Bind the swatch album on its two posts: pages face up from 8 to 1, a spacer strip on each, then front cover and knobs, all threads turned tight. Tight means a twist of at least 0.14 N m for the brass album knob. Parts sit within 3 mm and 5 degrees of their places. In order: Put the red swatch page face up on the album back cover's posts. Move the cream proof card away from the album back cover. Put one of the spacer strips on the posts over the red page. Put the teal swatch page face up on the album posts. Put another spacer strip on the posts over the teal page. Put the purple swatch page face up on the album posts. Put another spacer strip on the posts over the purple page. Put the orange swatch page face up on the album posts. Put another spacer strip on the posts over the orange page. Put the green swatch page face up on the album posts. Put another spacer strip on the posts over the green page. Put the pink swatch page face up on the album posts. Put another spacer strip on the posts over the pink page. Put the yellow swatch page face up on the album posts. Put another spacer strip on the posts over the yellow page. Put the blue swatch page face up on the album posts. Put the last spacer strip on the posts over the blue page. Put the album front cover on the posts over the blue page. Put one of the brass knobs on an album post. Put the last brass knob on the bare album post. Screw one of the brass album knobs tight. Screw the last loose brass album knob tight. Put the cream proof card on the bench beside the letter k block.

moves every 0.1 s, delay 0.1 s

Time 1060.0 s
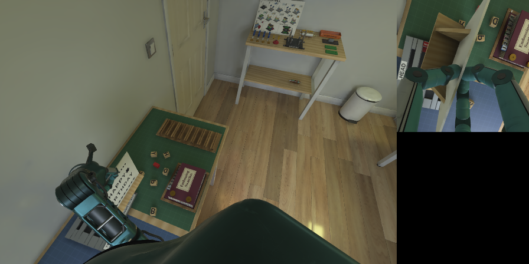C551 R421655315511592538589508454000t500489649i504502646m494504648e469644255 E448552

R503500481
R501500491
hold
hold
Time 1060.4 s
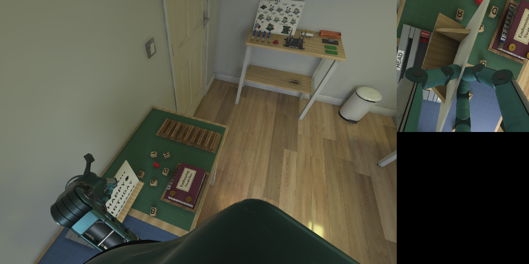C551 R422655308511592538589508455000t500489649i504502646m494504648e472646250 E448552

R500499500
B499500500
B493500500
B482500500
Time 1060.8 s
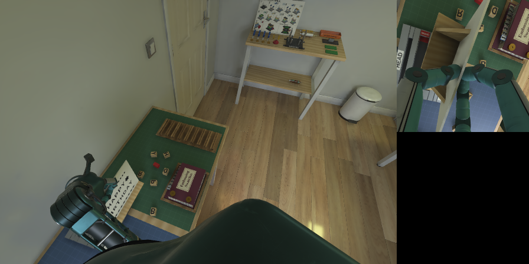C552 R422655308511592538589508455000t500489649i504502646m494504648e472646250 E448552

B468500500
B456500500
B447500499
B440500499
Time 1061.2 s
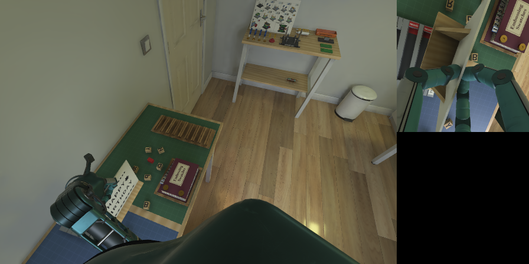C552 R422655308511592538589507455000t500489649i504502646m494504648e471646250 E448552

B435500499
B434500500
B436500500
B441500499
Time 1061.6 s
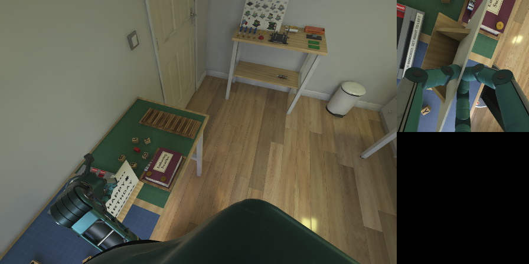C552 R422655308511592538589508455000t500489649i504502646m494504648e470646252 E448552

B449500499
B459500500
B470500500
B483500500
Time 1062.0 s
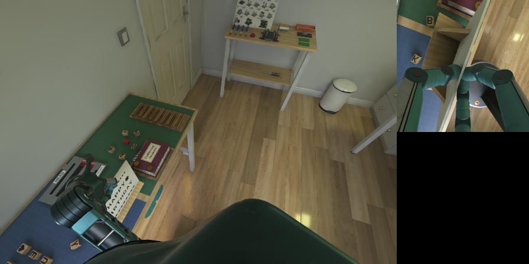C551 R421654308511592538589508455000t500489649i504502646m494504648e470646252 E448552

hold
hold
hold
hold
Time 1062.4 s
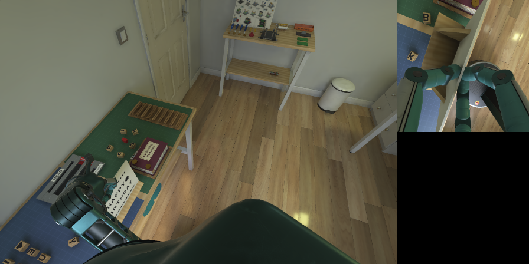C552 R422655308511592538589508455000t500489649i504502646m494504648e473646249 E448552

hold
hold
hold
hold
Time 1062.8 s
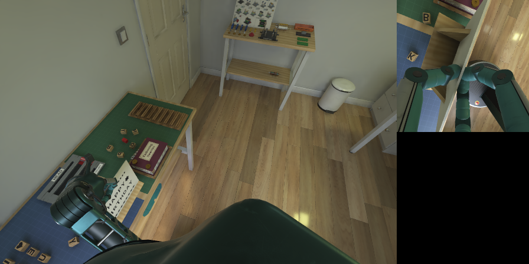C551 R422655308511592538589508455000t500489649i504502646m494504648e472646250 E448552

hold
R500509502
R501518502499500500500
R502523501
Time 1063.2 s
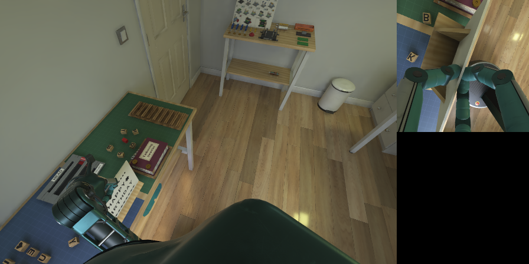C552 R422657308511592538589507455000t500489649i504502646m494504648e473646249 E448552

R501522500500500501500
R500518500
R500513500
R500508500
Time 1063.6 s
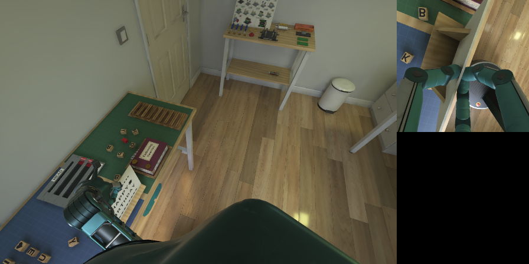C552 R422666309511592537589508455000t500489649i504502646m494504648e477647246 E448552

R500506499
R500503499
Rt500523485i476486479m526485477
Rt500518490i482490486m520488484
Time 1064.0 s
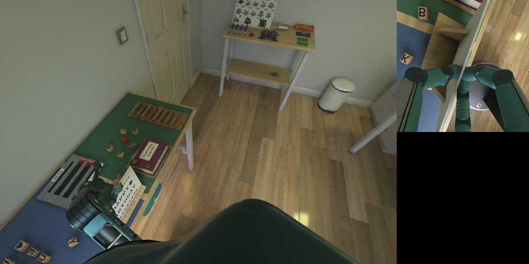C551 R422668309511592538589508455000t500489649i504502646m494504648e478648246 E448552

Rt500515492i486492490m516490488
R498503500t500513493i488493492m514492490
R495503501499498500500t500510495i491495495m511494493
R490504503499497499500t500508496i494497496m508495495
R487505505499496499500t500505498i496498498m505497497
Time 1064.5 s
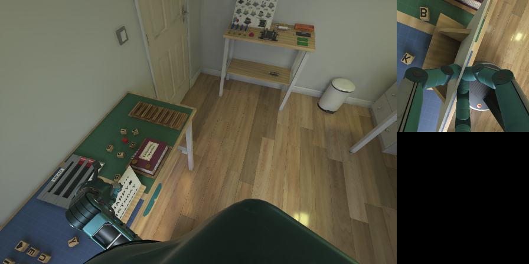C551 R420668309510592538589508456000t500488650i504502647m493504648e478648246 E448552

R484507506499496499500t500502499i499499499m502499499
R483508506499496500500t500500499i499500500m500500499
R483508506499496500500i501500500m500500499
R484508506500495500500t500501499i499500499m501499499
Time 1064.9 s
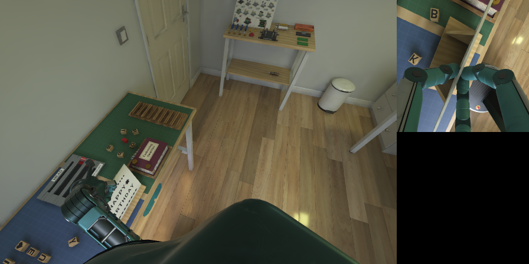C551 R414669312508592538592507461002t500486650i505503647m492505649e474647249 E448552

R486507505500496500500t500501500i500500499m501500500
R490506503500497500500t500499500i502501500m499501500
R494504502t500498499m498501500
R496503501500498500500i502501500m498501500
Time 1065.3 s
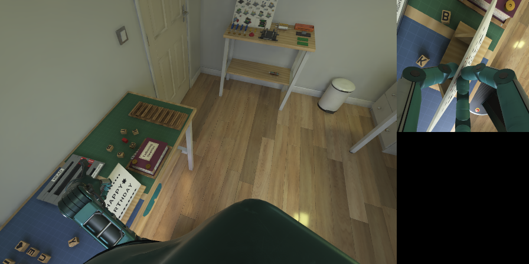C552 R408672314507592538594507466005t500485651i506503647m491505649e471646251 E448552

hold
hold
R500499500
hold
Ri501501501m499500500
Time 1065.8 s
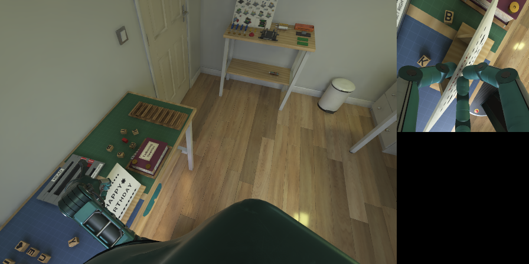C552 R407673314506592538594507468009t500482650i508504647m489506649e470645251 E448552

R499495499500500502500i501501500
R497490499501500504500t500497500i505503501m496502500
R495485498502500505500t500494501i509505503m493504502
R493481497502500504500t500492502i510506504m492504503
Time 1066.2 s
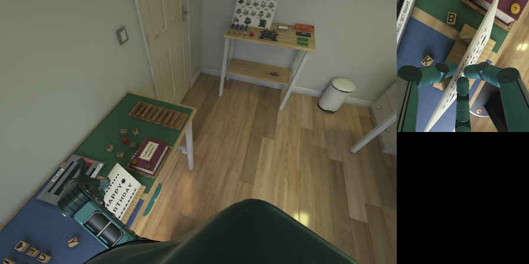C552 R406670314503592539594511468014t500481650i510506648m488507649e471646251 E448552

R490475497t500488502i513507504m489507503
R488470496t500495502i508505503m493504502
R488468494t500492501i510506501m491505501
R491471492t500491500i511507500m489506500
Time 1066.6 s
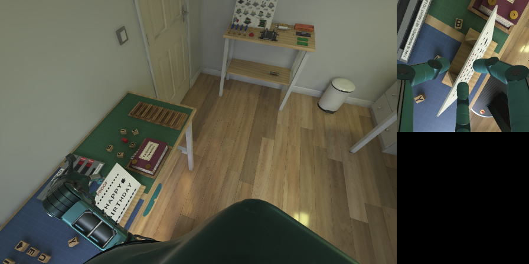C551 R402659312500592540594514468038t500471652i522513652m477513652e466644253 E448552

R495482494i510506500
Rm493504500
hold
hold
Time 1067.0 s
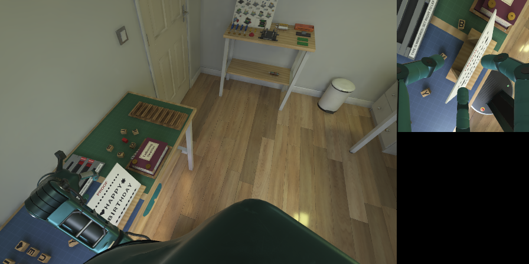C551 R400653310500592540594514468059t500462652i533519652m468519652e462642254 E448552

hold
hold
hold
R500500500
hold
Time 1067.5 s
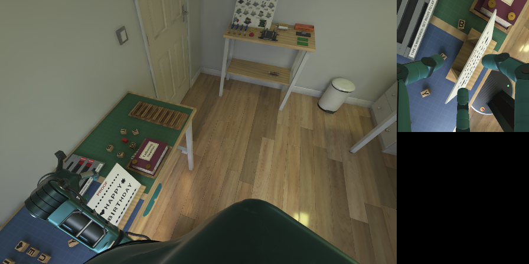C552 R400653310500592540594514468060t500462652i533519652m467519652e462642254 E448552

hold
hold
hold
hold
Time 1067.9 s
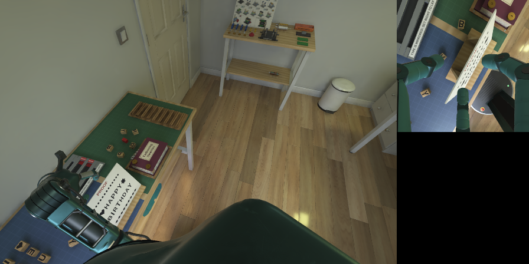C552 R400653310500592540594514468060t500462652i533519652m467519652e462642254 E448552

hold
hold
hold
hold
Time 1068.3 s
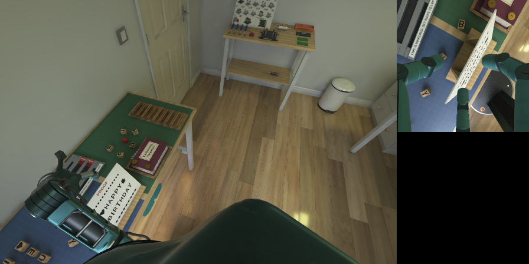C552 R400653310500592540594514468060t500462652i533519652m467519652e462642254 E448552

done
